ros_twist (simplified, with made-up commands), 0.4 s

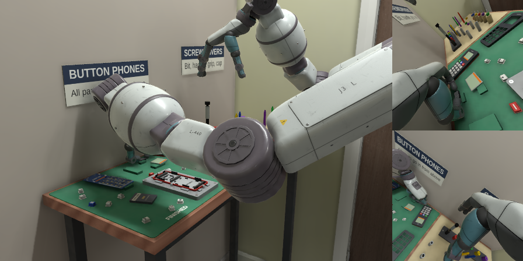R 711 -82 1058, 0 0 -100, 100 0 0, 119, tips 21 -14 152, 30 130 154, 6 130 155. L 871 149 804, 18 -2 -98, 1 100 -1, 11, tips 24 -36 133, 26 -81 135, 9 -54 93. Camera 254 901 1146, 47 -84 -25, -87 -49 -1

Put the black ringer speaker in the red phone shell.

right_twist: {linear: {x: 0.000, y: 0.000, z: 0.000}, angular: {x: 0.00, y: 0.00, z: 0.00}}
right_gripper: {position: 0.119}
right_thumb: {thumb_x: 0.000, thumb_y: 0.000, thumb_z: 0.000}
right_index: {index_x: 0.000, index_y: 0.000, index_z: 0.000}
right_middle: {middle_x: 0.000, middle_y: 0.000, middle_z: 0.000}
left_twist: {linear: {x: 0.000, y: 0.000, z: 0.000}, angular: {x: 0.00, y: 0.00, z: 0.00}}
left_gripper: {position: 0.004}
left_thumb: {thumb_x: 0.000, thumb_y: -0.006, thumb_z: 0.000}
left_index: {index_x: 0.002, index_y: 0.016, index_z: 0.000}
left_middle: {middle_x: 0.000, middle_y: 0.000, middle_z: 0.000}
